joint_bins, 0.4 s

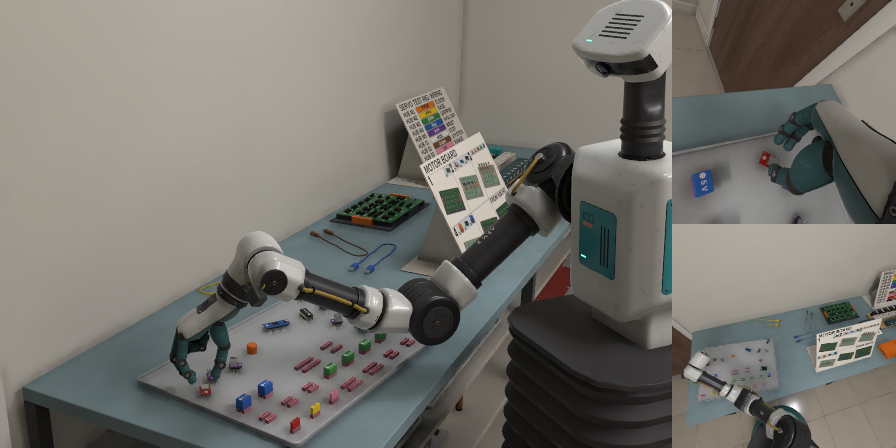R joints 48 2 74 -4 -81 7, 668 -266 48, 0 0 -100, 99 -16 0, 24, tips 15 27 124, 24 66 125, 6 66 125, -10 40 66, -21 39 60. Torso joints 280. Base. Camera 913 963 722, -35 -88 -31, -93 37 0

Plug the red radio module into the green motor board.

123 131 125 136 136 120 63 128 128 128 128 128 128 128 128 128 128 128 128 128 128 128 128 128 128 128
